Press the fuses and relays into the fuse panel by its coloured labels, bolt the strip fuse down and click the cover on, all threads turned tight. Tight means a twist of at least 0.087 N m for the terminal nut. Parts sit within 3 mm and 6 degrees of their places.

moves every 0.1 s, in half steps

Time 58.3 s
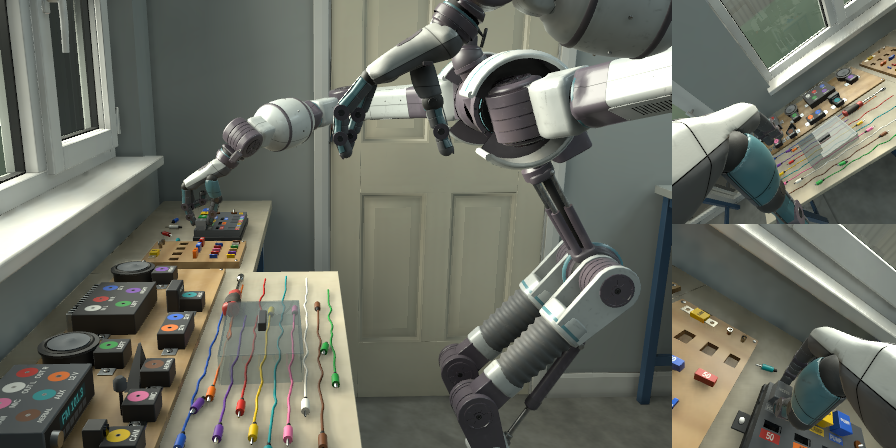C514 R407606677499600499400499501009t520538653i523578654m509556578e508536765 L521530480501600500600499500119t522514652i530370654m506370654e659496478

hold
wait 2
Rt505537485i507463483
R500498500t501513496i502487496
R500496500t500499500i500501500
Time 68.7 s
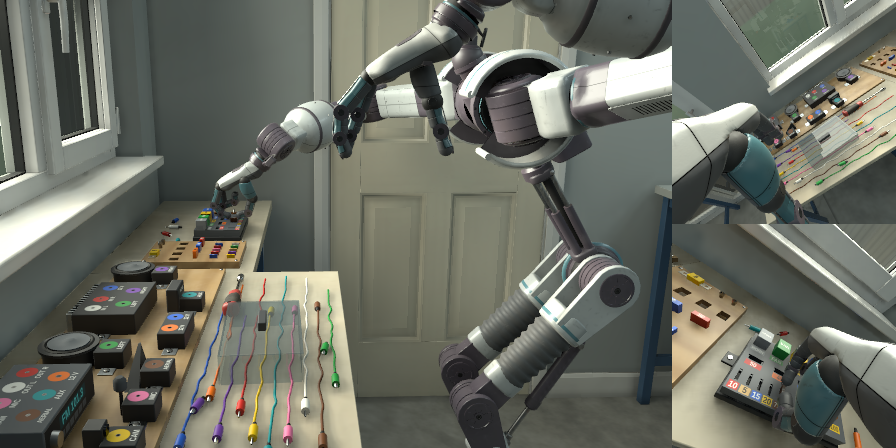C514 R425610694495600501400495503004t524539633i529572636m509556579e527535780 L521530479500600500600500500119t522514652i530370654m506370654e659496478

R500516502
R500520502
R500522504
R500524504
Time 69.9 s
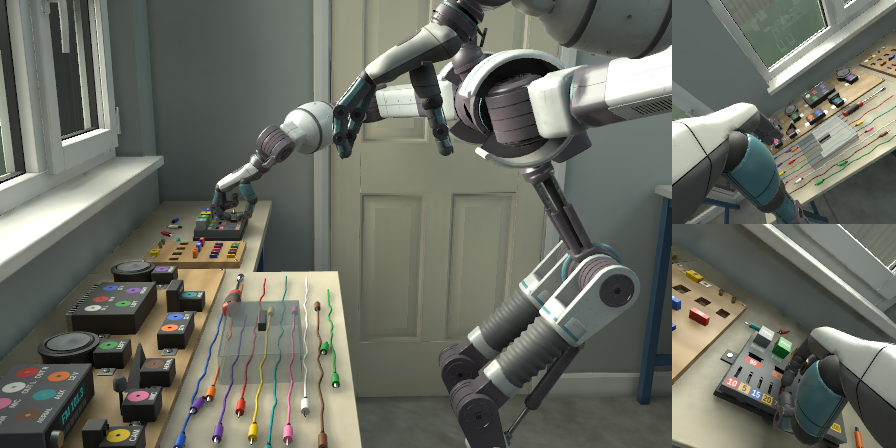C514 R425611694496600501400496503004t523540634i528571636m509556579e527535780 L521530480500600500600500500119t522514652i530370654m506370654e659496478

hold
Rt502512495i501489494
Rt500504498i500496498
R498496498t500499500i501500500
R498494498i501501500
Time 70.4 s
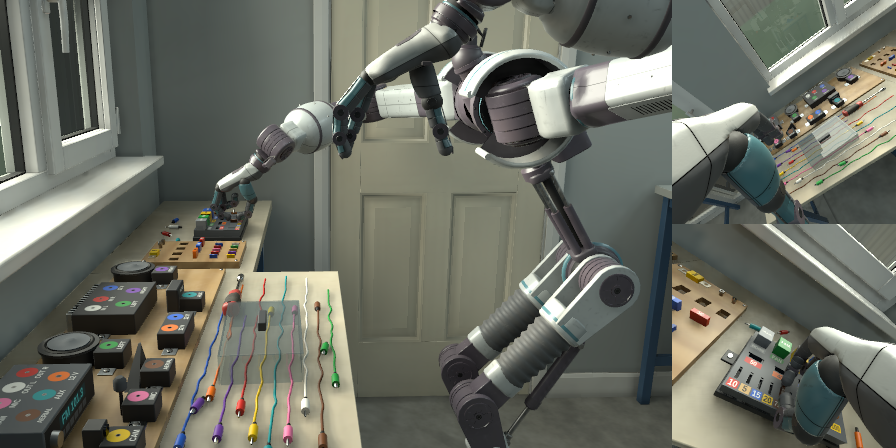C514 R425611694496600501400496503004t522539634i528571637m509556579e527535780 L521530480500600500600500500119t522514652i530370654m506370654e659496478

R500490500t501498500
R500482500i500502500
R500476498t501497500i499505500m500499503
R503472478t500496499i498508499m500499507
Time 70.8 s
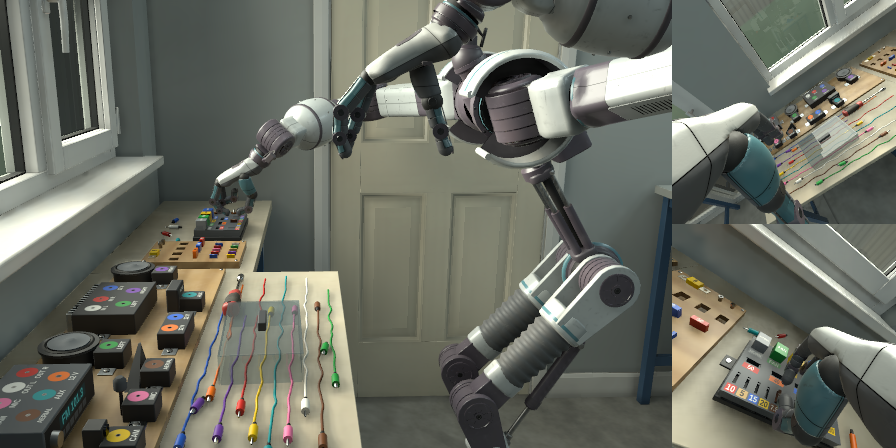C514 R425607694495600501400495503008t523537634i528575636m509555580e527534780 L521530480500600500600500500119t522514652i530370654m506370654e659496478

R507476454t500498499i498506499m500500507
R513486425504500500500t501500500m500500508e452496469
R516496401t501502500m500500507e433502452
R517500389506500500500m500499506e423508441
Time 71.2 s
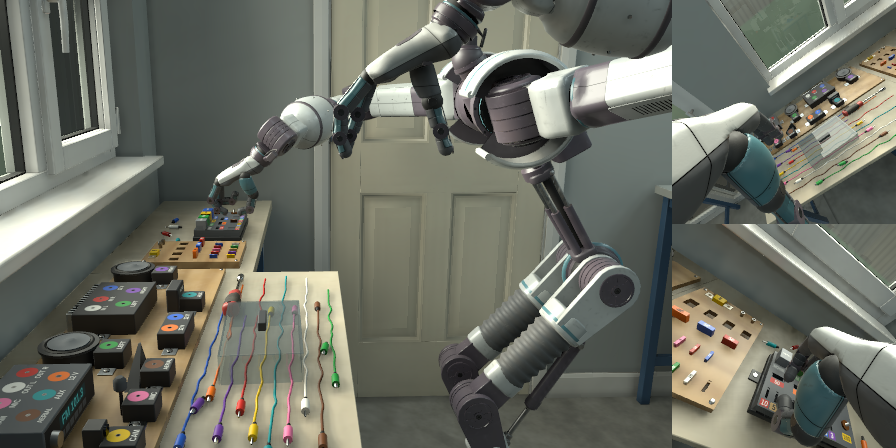C514 R428604676495600503400495503011t524536633i526580636m509555590e518533774 L521530480501600500600499500119t522514652i530370654m506370654e659496478

R517502389506500500500e422508435
R517502389504500500500e424508431
R517500389504500500500e425508423
R517500393506500500500e427508419
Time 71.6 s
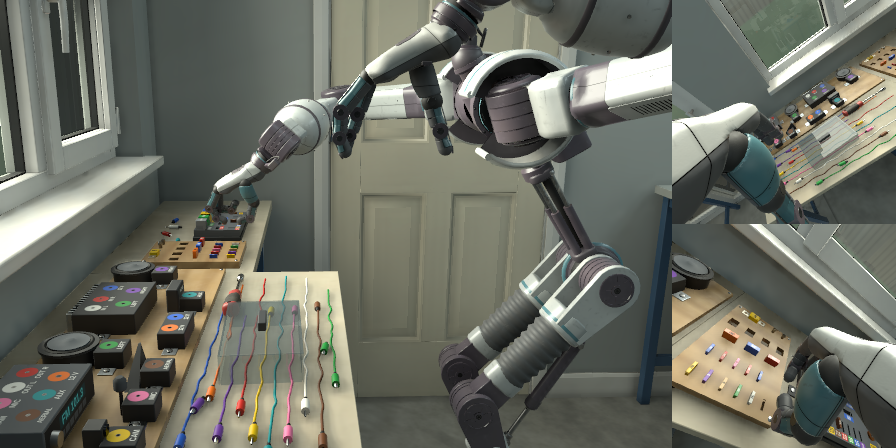C514 R432604653495600507400494502010t524537633i526580636m509554592e502535759 L521530480501600500600499500119t522514652i530370654m506370654e659496478

R516504403e437508422
R512516435
R506524468502500500500
R502520492
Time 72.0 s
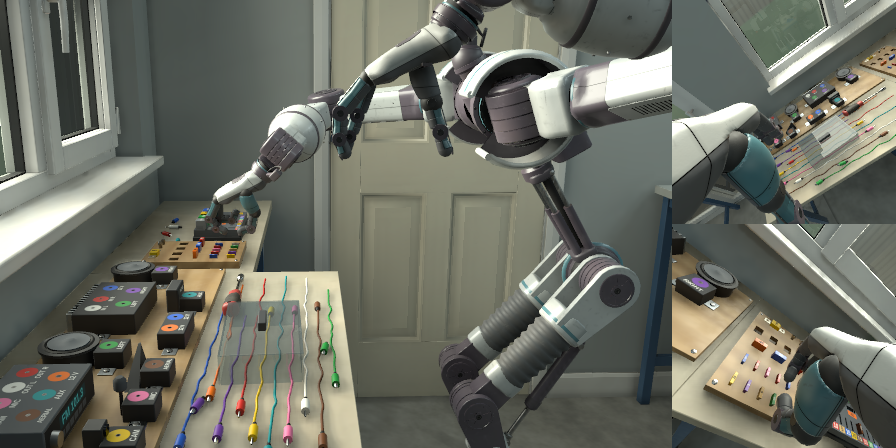C514 R434608641495599509400495503010t524537633i526580636m509554592e493538747 L521530479501600500600499500119t522514652i530370654m506370654e659496478

hold
hold
hold
R500516500
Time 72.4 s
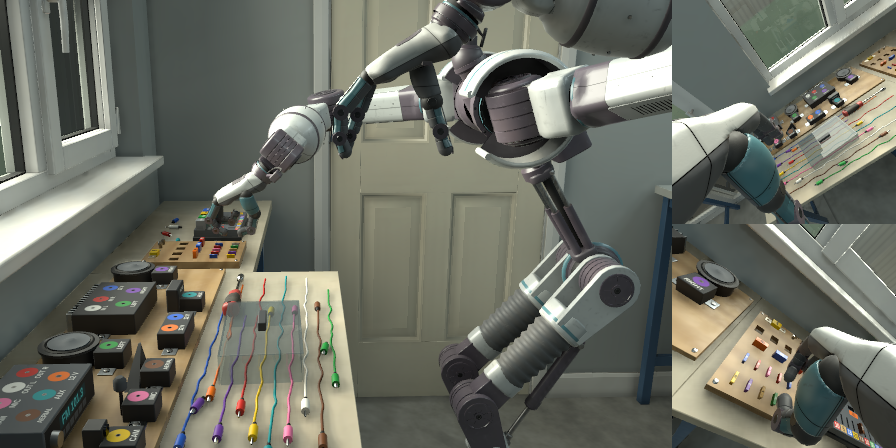C514 R434608641495599509400494502010t524537633i526580636m509554592e492538747 L521530479500600500600500500119t522514652i530370654m506370654e659496478

R500532500
R500538502
R500532502
R502520500
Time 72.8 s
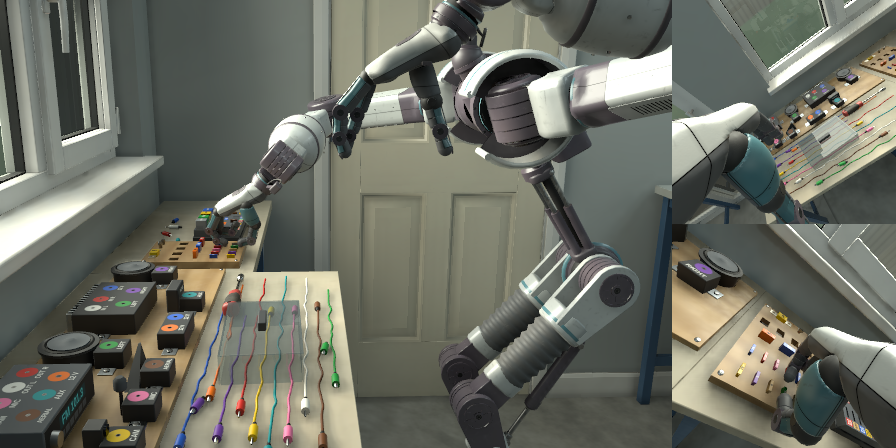C514 R434615641495599509400495503010t524537633i526580636m509554592e493543746 L521530480500600500600500500119t522514652i530370654m506370654e659496478

hold
R500500500
Re498492500
hold
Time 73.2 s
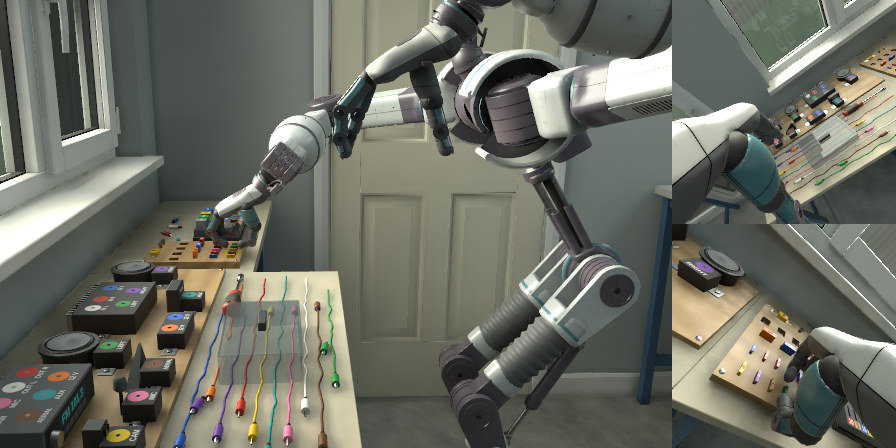C514 R434616641495599509400494503009t524537633i526579635m509554592e493542746 L521530479500600500600500500119t522514652i530370654m506370654e659496478

hold
hold
Rt500502500i500497500
R500500502t500504500i501495500
